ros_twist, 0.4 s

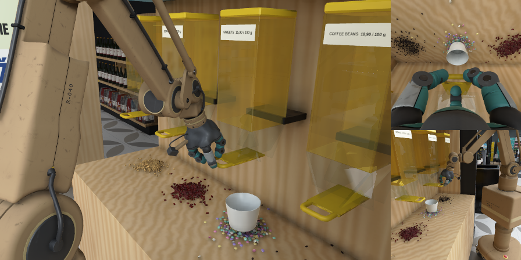R 543 -202 1019, 26 -31 -91, 95 28 17, 32, tips 0 -26 120, 22 13 120, -23 13 120. Camera -282 -274 1361, 94 13 -30, 15 -99 1

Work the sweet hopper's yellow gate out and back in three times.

twist: {linear: {x: 0.017, y: -0.020, z: -0.057}, angular: {x: 0.00, y: 0.00, z: 0.00}}
gripper: {position: 0.020}
thumb: {thumb_x: 0.000, thumb_y: 0.012, thumb_z: 0.000}
index: {index_x: -0.012, index_y: -0.007, index_z: 0.000}
middle: {middle_x: 0.010, middle_y: -0.006, middle_z: -0.001}
